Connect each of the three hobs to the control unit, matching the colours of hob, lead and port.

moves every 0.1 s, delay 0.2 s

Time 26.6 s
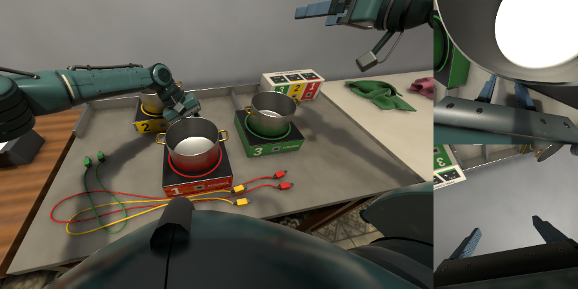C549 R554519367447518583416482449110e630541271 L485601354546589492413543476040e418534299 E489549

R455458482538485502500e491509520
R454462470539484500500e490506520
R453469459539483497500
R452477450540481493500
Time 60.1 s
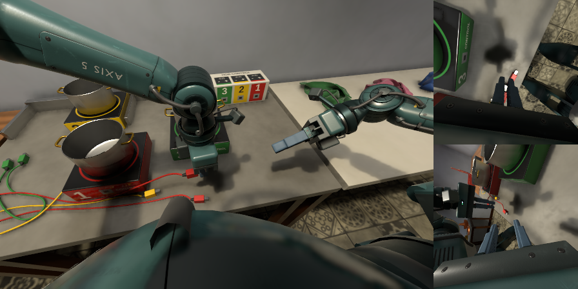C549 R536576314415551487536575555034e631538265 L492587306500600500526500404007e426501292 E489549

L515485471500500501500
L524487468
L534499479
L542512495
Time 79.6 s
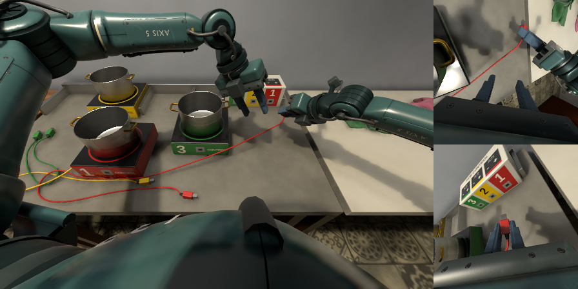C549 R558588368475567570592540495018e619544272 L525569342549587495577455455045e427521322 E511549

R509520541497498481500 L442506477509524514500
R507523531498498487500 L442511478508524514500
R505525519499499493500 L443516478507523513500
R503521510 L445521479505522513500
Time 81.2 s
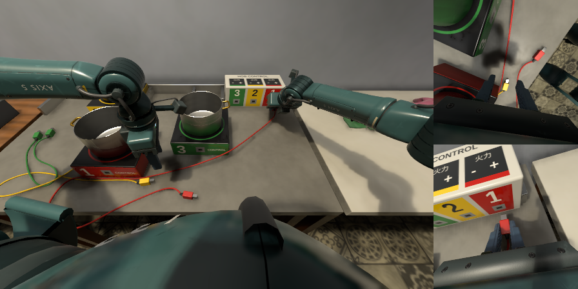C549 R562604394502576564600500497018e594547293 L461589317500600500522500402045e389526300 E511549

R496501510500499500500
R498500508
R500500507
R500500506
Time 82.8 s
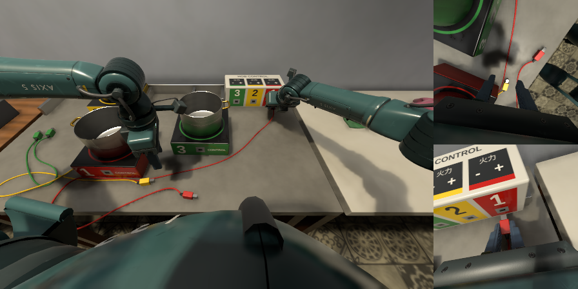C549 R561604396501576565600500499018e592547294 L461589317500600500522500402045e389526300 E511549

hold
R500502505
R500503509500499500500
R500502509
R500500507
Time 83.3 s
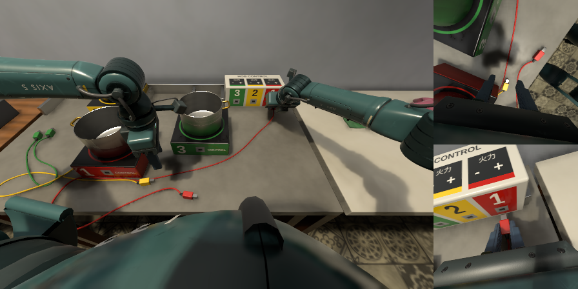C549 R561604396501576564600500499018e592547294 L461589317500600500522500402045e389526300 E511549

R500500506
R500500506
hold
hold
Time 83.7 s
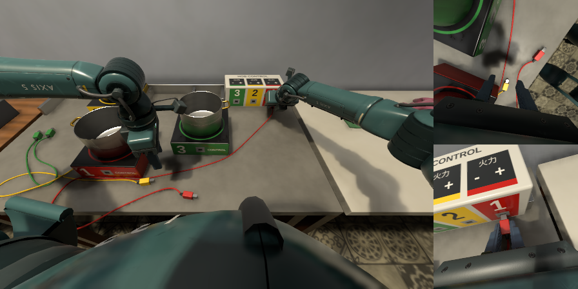C549 R561605399500577564600500500018e588548296 L461589317500600500522500402045e389526300 E511549

hold
R501501505
R501501508
R500501509
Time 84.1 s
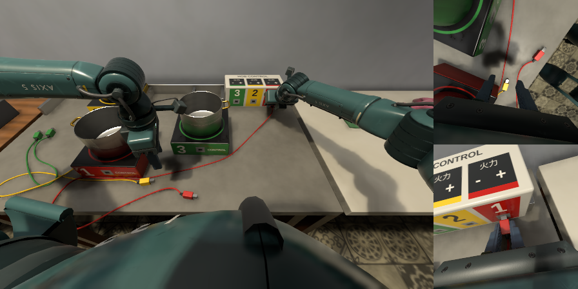C549 R561604400500576565600500500018e588549296 L461589317500600500522500402045e389526300 E511549

R500501511
R500501512
R500501513
hold
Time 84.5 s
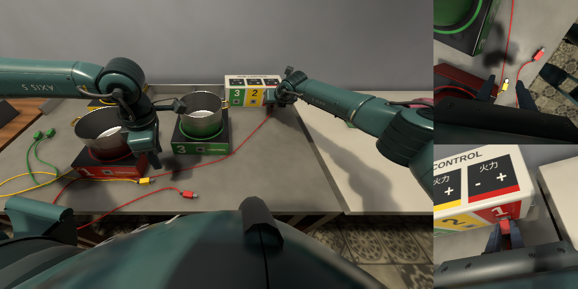C548 R561604402501577563600500499018e584549298 L461588317500600501522500402045e389526300 E511549

hold
hold
hold
R500500507
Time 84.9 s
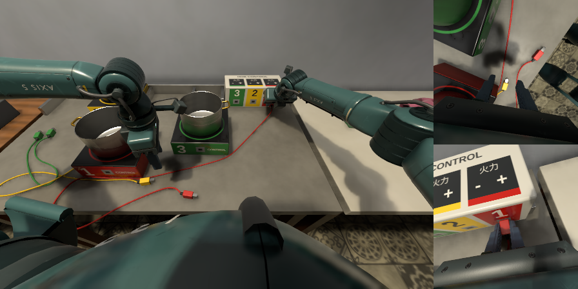C548 R561604403500578562600500500018e583549299 L461588317500600501522501402045e389526301 E511549

R500500503
R499500502
R499499501
R499499501
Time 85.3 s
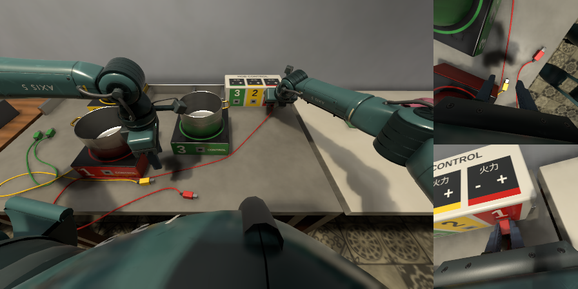C549 R561604402500578563600500500018e584549297 L461589317500600500522500402045e389526300 E511549

hold
hold
hold
L500509500500500500481
L500518501
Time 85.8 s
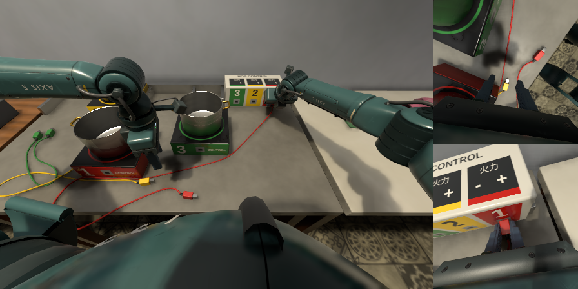C549 R561604402501577563600500500018e584549297 L461589317500600500522500402045e389526300 E511549

L500529502
L501534503
L500535502
L500530501
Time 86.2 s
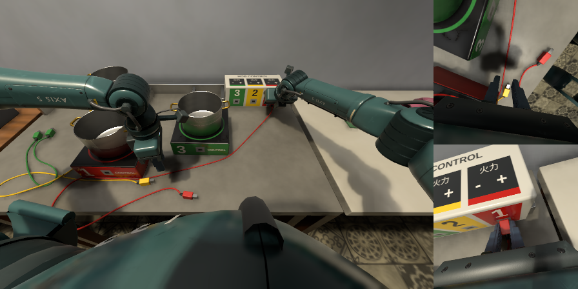C549 R561604402501577563600500500018e584549297 L461598318500600500522500402026e389529301 E511549

L500523500e503505504
L500516500500500500474
L500508500
hold
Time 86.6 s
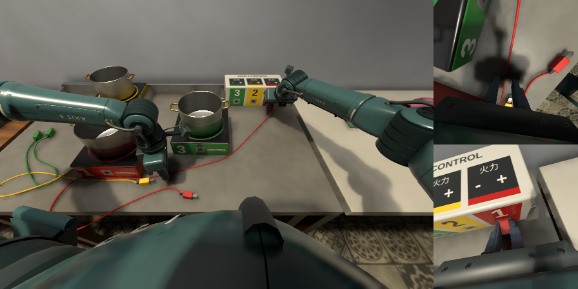C549 R561604402501577563600500499018e585549297 L461609318500600500522500402026e391533303 E511549

hold
hold
hold
L500500497
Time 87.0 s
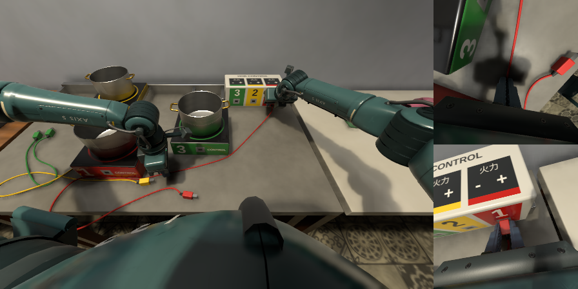C549 R561604402501577563600500499018e584549297 L461610319500600501522501402003e391533304 E511549

L501493496
L501484495499500500500
L504477491498498500500
L507477484495497500500
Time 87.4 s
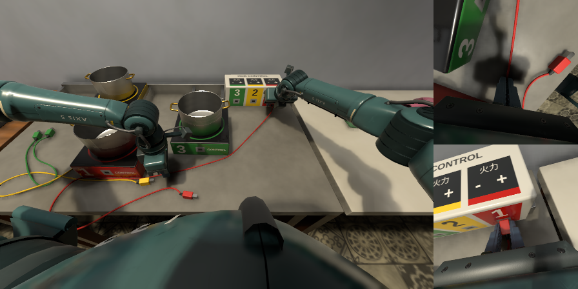C549 R561604402501577563600500499018e585549297 L462608318500600500522500402003e391533304 E511549

L511483477493496501500
L513493472492495501500
L514504472493495501500
L512511475494496500500
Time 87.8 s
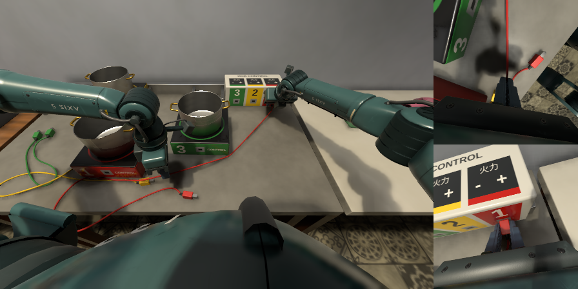C549 R561604402501577564600500499018e584549297 L465600310500600493527493404003e392530304 E511549

L507515484496498500500
R500499500501500500516 L503515492497499500519
L501510496e503501503
L500504499500500500500
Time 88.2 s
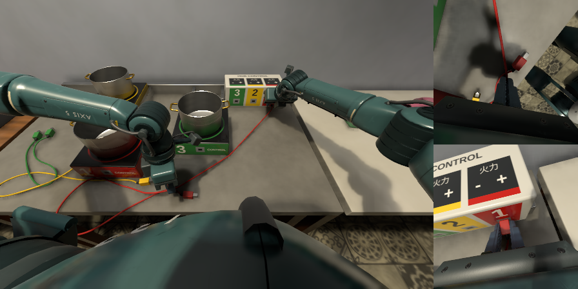C549 R561604402501577563600500499018e584549297 L470605302500599486531486406005e397532308 E511549

R501501500
L501498501
R500501501 L502490501
R500499500 L506482502500500500523
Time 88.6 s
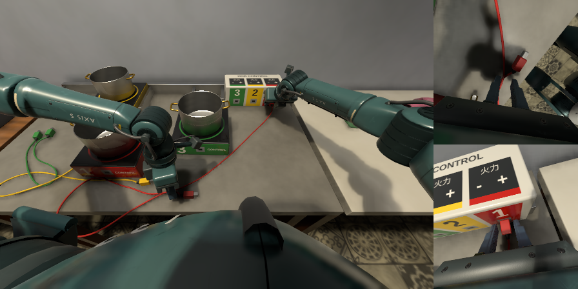C549 R560604402501577564600500499034e585549297 L470607301500599485531486406022e398532309 E511549

R500491495e509490497 L520477499500501500500
R501480487 L536476496501503500500
R501468480499497502500 L549481492502505499500
R500460473497493503500 L555487490503507499500e559487527
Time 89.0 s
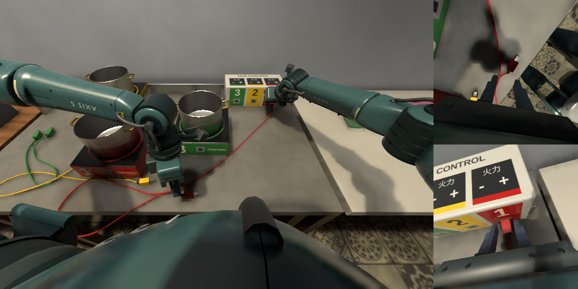C549 R560601401501577564600500500034e586547297 L476599301500599485530486406039e401529311 E511549

R505459464494489505500 L557491489504508499500e566488522
R510463454492485508500 L558493489504509499500e567491516
R516471448492481510500 L558494488504509498500e564494509
R518474444492478511500 L558493488504509498500
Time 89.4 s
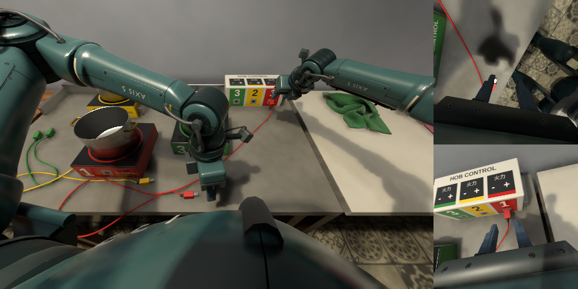C549 R562586387489580560599505511034e600538290 L499593297499600490520491402045e426524322 E511549

R519477442491477512500 L557493488505509499500
R519477442492477513500 L555494489504509499500
R520477441493477514500 L549495490503507499500
R520478441494477515500 L540495492502505499500
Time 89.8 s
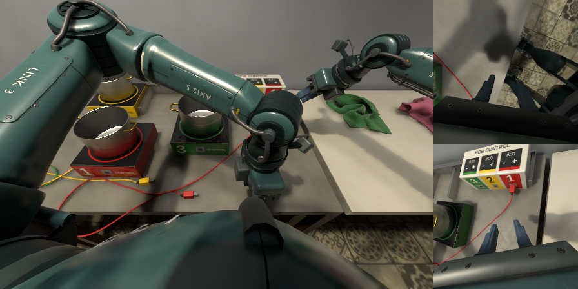C549 R569575364461582542589523538034e618536274 L524590292500600497507497400045e453521324 E511549

R520477442494478514500 L528496494502503499500
R521477443495480513500 L519498497501502500500
R519479450497484512500 L510499499
R516483458498487510500
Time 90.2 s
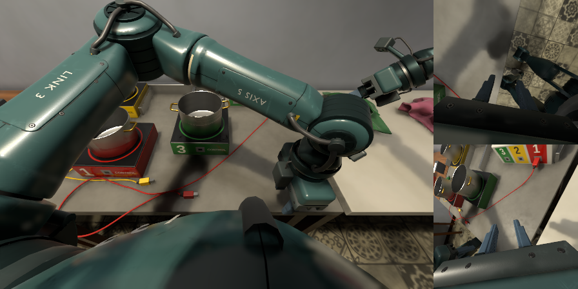C549 R578565339436574519567543561034e628539258 L539588289500600500500500400045e471521320 E511549

R512487469498491507500 L500500500500500499500
R508491480498495504500
R504496490
hold
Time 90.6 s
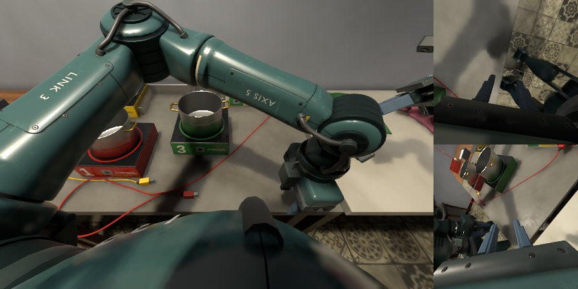C549 R584559323425566506551552569034e632539247 L541588289500600500499500400045e474521319 E511549

hold
hold
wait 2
B500502501
B500505502
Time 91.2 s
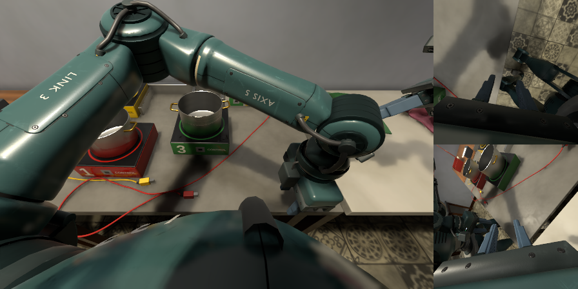C549 R584558321425565505550552569034e633539246 L541588289500600500499500400045e473521319 E511549

B501509503
B501513505
B501517506
B501521507
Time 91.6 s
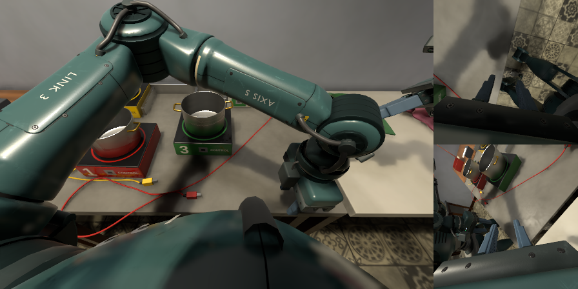C549 R584558321424565505550552569034e633539245 L541588289500600500499500400045e474521319 E511549

B501524508
B502527510
B502529511
B502532512
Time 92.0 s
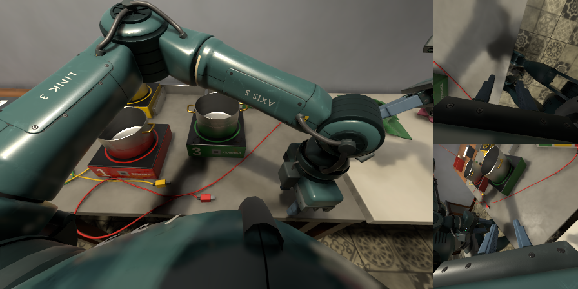C549 R584558321424565505550553569034e634539245 L541588289500600500499500400045e475521319 E511549

B501534512
B502536513
B502537514
B502538514
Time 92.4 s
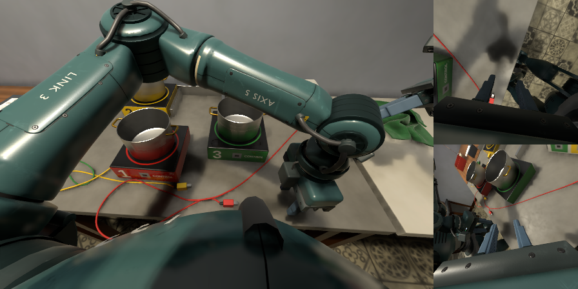C549 R584558321425565505550553569034e634539245 L541588289500600500499500400045e476521318 E511549

B502539514
B502539514
B502540514
B502539514
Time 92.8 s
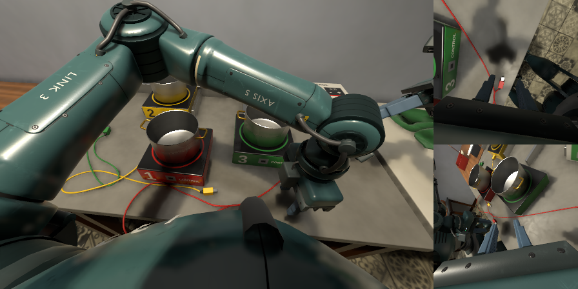C549 R584558321425565505550552569034e635539245 L541588289500600500499500400045e476521318 E511549

B502538514
B502536514
B502535513
B502533512
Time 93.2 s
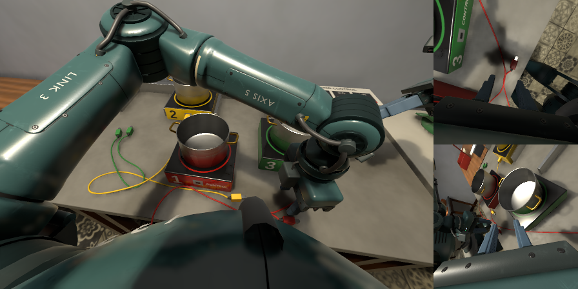C549 R584558321425565505550552569034e635539245 L541588289500600500499500400045e476521318 E511549

L500500500 B502531511
B501528510
B501525509
B501522508
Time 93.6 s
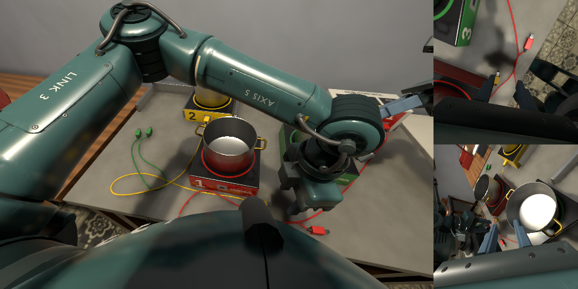C549 R584558321425565505550552569034e634539245 L541588289500600500499500400045e475521318 E511549

B501519507
B501515506
B501511504
B501507502
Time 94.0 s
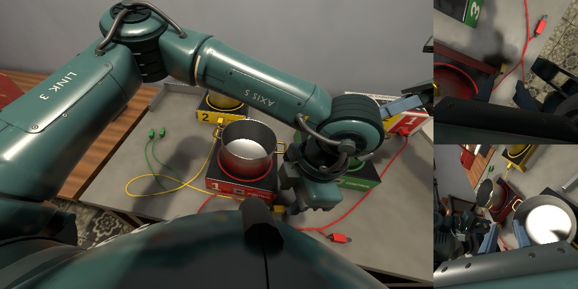C549 R584558321425565505550552569034e634539245 L541588289500600500499500400045e474521319 E511549

B500504501
hold
hold
hold
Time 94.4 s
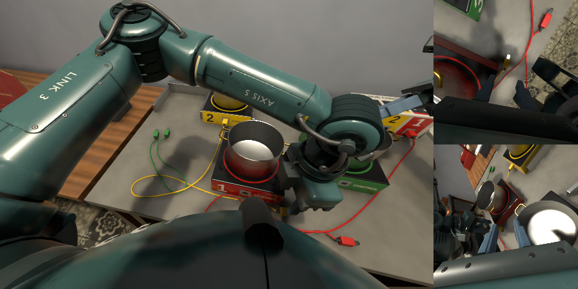C549 R584558321425565505550552569034e633539246 L541588289500600500499500400045e473521319 E511549

hold
hold
L506507500500501500481
L513515499500503500500
L520524499500505500500
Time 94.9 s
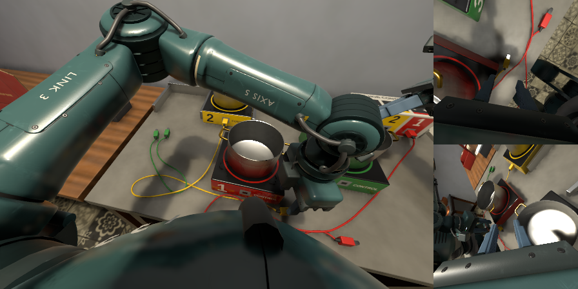C549 R584558321425565505550552569034e633539246 L541588289500600500499500400045e473521319 E511549

L525531499500506500500
L522533499500505500500
L516532499500504500500
L508525499
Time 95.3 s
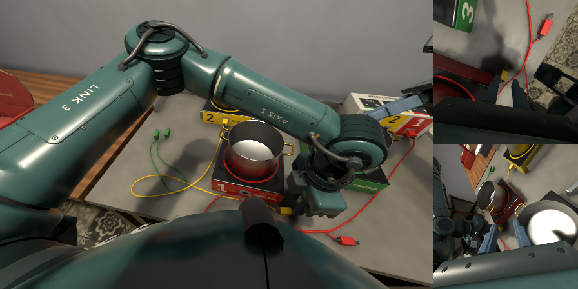C549 R584558321425565505550552569034e633539246 L548598289500600500493500400026e481527317 E511549

L503517499500501499474
L501508500
L500503500
hold
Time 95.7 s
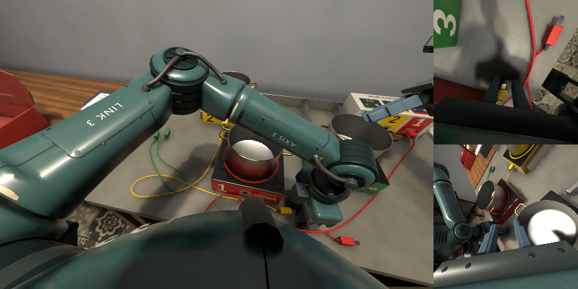C549 R584558321425565505550552569034e633539246 L553609289500600500489500401022e486534314 E511549

hold
hold
L500498500
L499490500
L497480498
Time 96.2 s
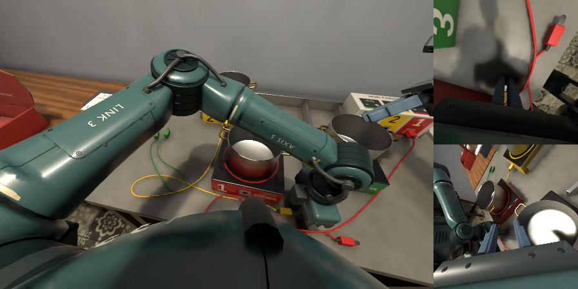C549 R584558321425565505550552569034e633539246 L553609289500600500489500401007e486534315 E511549

L491473491
L483471484
L471476479
L460482478
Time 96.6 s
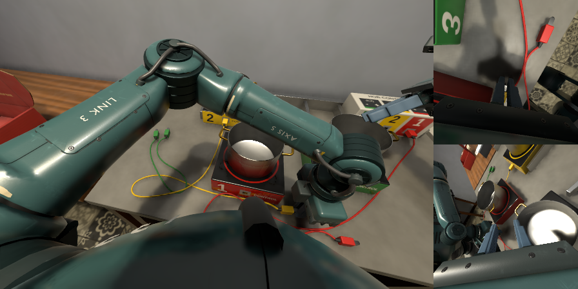C549 R584558321424565505550553569034e632539246 L551602287501600500489500401007e484530315 E511549

L452488485
L447493494500499501500
L445498501499498501500
L445502507498497500500
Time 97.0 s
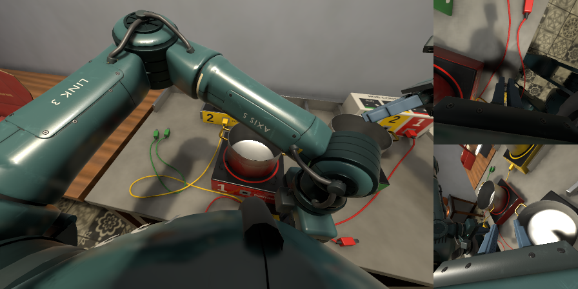C549 R584558321424565505550553569034e632539246 L536594279501600500489500401007e474523319 E511549

L445504512495494499500
R500498500 L446503515491490498500
R499490500 L447501518488486497500e413511495
R495480502 L449499521486483497500e407513484
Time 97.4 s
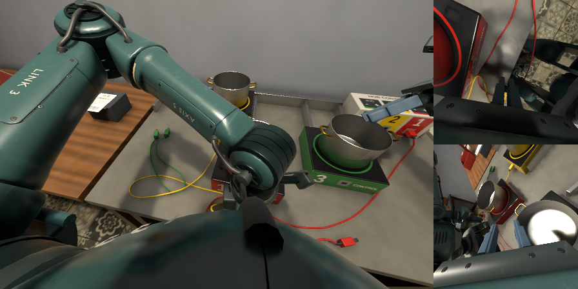C549 R584558321424565505550553569034e632539246 L512594281502600497494497400007e451522324 E511549

R481474506 L454498527484481498500e414516474
R466474510 L458498534483481499500e427516468
R453482513 L464501541485483499500e448513470
R446490516 L470503545487484500500
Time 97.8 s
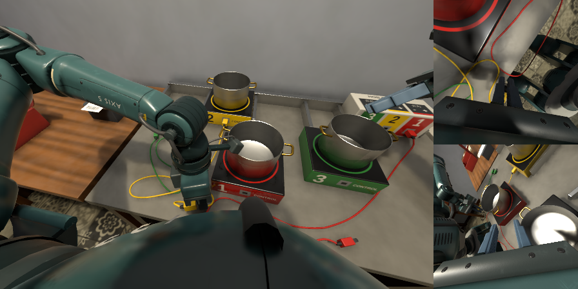C549 R581551322424565505550552569034e632538249 L491594290510597478517476404007e413529318 E511549

R444496517 L478502547493484500500
R443499517 L485498548499481501500
R442500516 L490494544505474501500
R443500516 L492493539509467500500
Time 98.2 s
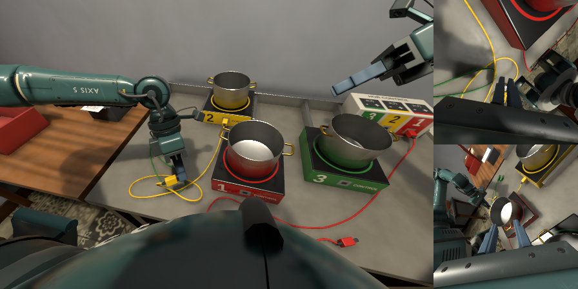C549 R559546329425566505550552569034e627535261 L478594308519591464539459418007e396533308 E511549

R444501516e476493531 L494493532510463498500
R444503516 L495494527509461496500
R444508516 L495495525508461494500
R445514516 L494495524507461491500
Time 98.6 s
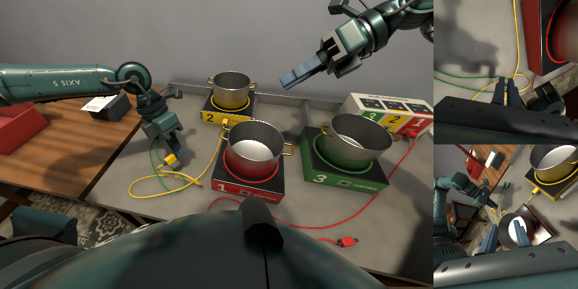C549 R535546336425566505550553569034e617534275 L474591325532593484572465440007e389532301 E511549

R447521516 L495494523506462489500
R450527515 L495494522505462487500
R453533514 L495494523505464484500
R456538513 L494495523504466481500
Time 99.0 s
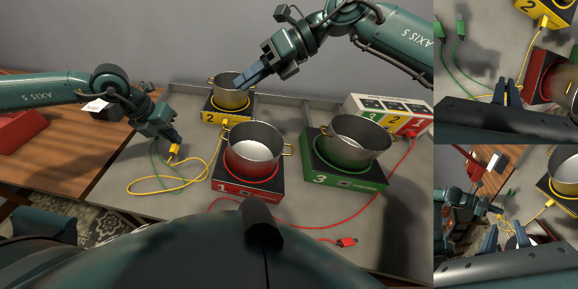C549 R512551343425566505550553569034e604534288 L471589335544589516590459483007e382534292 E511549

R458540512 L494496522503468480500
R460539511501500500500 L494497523503470479500
R466534509 L494499523503473479500
R472529507 L494500522502477480500
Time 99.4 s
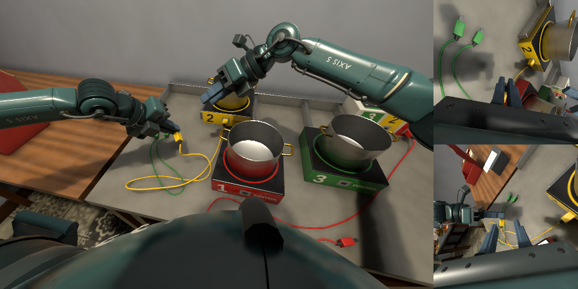C549 R492566348424565505550553569034e589540296 L469587345550574545574437522007e377537284 E511549

R480520504 L495500521502480481500
R487513502 L495500519502483483500e500503501
R494506501 L497500511501490490500
hold
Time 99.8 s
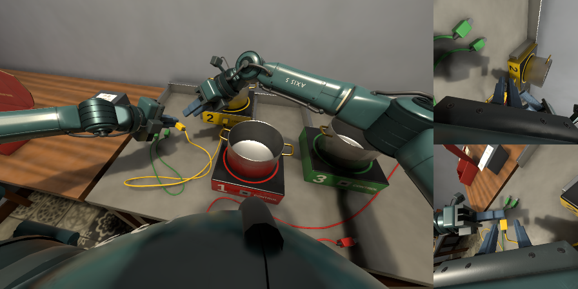C549 R479579351425565505550552569034e578546300 L466587354551557564542418540007e376540281 E511549

hold
hold
R500500500
R499501500
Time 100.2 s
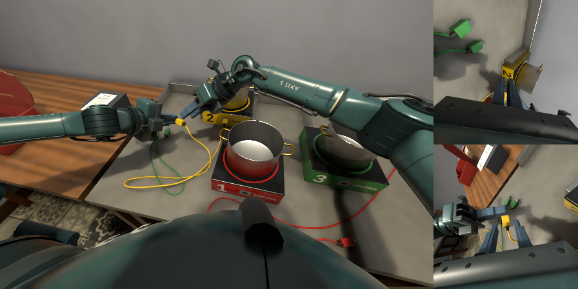C549 R478580351425565505550552569034e576547300 L465587357550552569531415542007e376540282 E511549

R493508499
R487515498
R485517498
R486513500500500500466
R491508500
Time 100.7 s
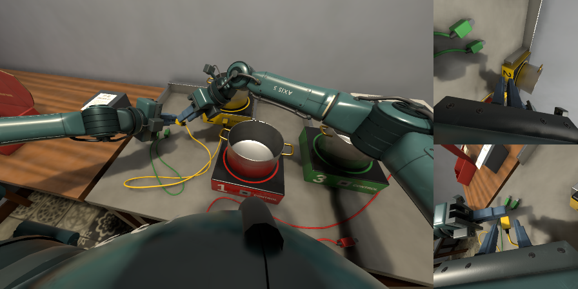C549 R474584351425565505550552569034e574548300 L465587357550552569531415543007e376540282 E511549

hold
hold
hold
hold
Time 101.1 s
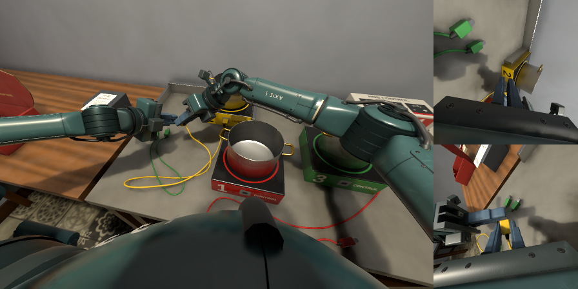C549 R471587351425565505550552569018e570550301 L465587357550552569531415542007e376540282 E511549

L500500500500500500519
hold
hold
hold
